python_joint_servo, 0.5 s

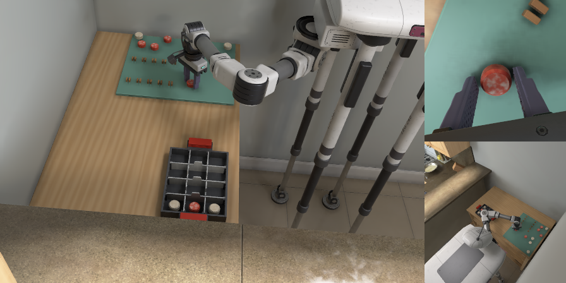R joints -58 100 91 124 82 83 -110, 638 -32 30, 0 0 -100, 69 -72 0, 42. Torso joints 598. Base. Camera 602 1287 1140, -4 -68 -74, -100 -3 8
arm.servo_j([-1.007, 1.751, 1.596, 2.164, 1.430, 1.447, -1.913])
arm.gripper.move(0.042)
torso.move(0.598)
base.move(0.000, 0.000, 0.000)

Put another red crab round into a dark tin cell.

arm.gripper.move(0.040)
